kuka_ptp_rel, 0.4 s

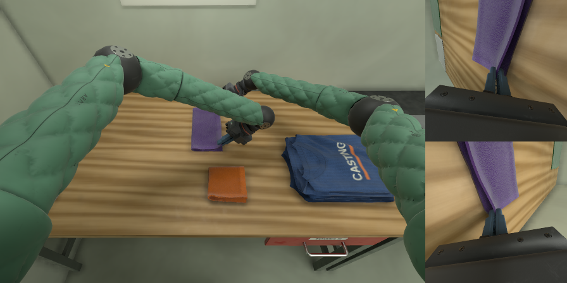R joints 71 25 -89 59 125 -54 14, 971 -36 832, 0 72 -69, 0 69 72, 3. L joints 85 3 -119 83 81 -106 82, 724 -39 832, 1 72 -69, 0 -69 -72, 4. Torso joints 742. Base. Head 0 48. Camera 147 -4 1498, 66 0 -75, 0 -100 0

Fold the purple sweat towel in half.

R: PTP_REL {A1 0.12, A2 0.18, A3 -0.06, A4 0.41, A5 -0.15, A6 0.39, A7 0.71}
R: GRIP(21.6)
L: PTP_REL {A1 0.01, A2 0.08, A3 0.16, A4 -0.10, A5 0.28, A6 -0.22, A7 0.21}
L: GRIP(22.1)
